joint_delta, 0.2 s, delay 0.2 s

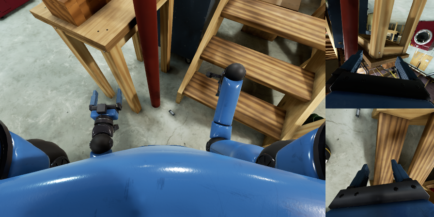R joints 12 9 115 -5 -107 90, 508 -322 547, 27 -14 -95, 93 -21 29, 65. L joints 5 -44 143 2 -13 -2, 398 243 684, 99 9 -5, -9 100 0, 94. Torso joints 303. Base. Head 0 66. Camera 90 -1 1206, 41 0 -91, 0 -100 0

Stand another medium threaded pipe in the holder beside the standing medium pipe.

R500500501500500500500 L501500500501500499500 B523478591
